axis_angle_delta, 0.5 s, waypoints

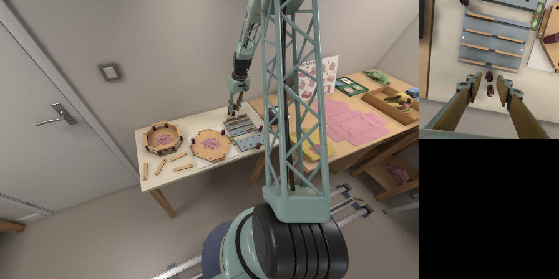R 794 -294 89, 0 0 -100, -7 100 0, 42. Camera 50 183 807, 59 -23 -78, -36 -93 0

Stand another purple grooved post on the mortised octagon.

position: 0.1 0.1 -3.8; rotation: -0.80 0.07 0.59 0.1
